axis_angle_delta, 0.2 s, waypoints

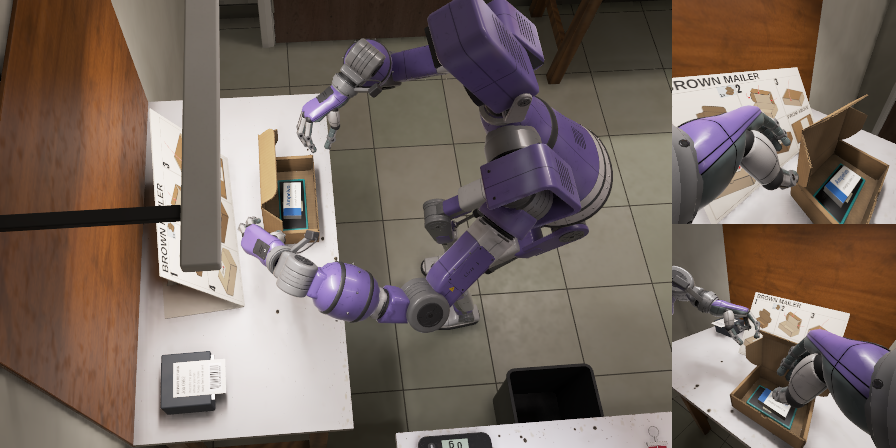R 482 -25 233, 4 46 -89, 98 16 13, 19, tips 15 30 125, 21 64 125, 4 64 125, -12 65 121. L 616 154 173, -14 -59 -79, -90 41 -15, 39, tips 15 -20 124, 24 -74 125, 6 -75 125, -10 -40 66. Base. Camera 554 836 1614, -6 -43 -90, -100 8 3

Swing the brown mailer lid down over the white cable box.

right position: 1.1 -4.0 1.7; rotation: 0.52 0.15 0.84 5.0; gripper: 2.5; thumb: 0.0 -0.3 0.0; index: 0.0 0.2 0.0; middle: 0.0 0.3 0.0; ring: 0.0 0.2 0.0
left position: 0.0 -0.1 0.0; rotation: 0.19 -0.64 0.75 0.2; gripper: 4.0; thumb: 0.0 0.0 0.0; index: 0.0 0.0 0.0; middle: 0.0 0.0 0.0; ring: 0.0 0.0 -0.1
base: 0.0 0.0 0.0
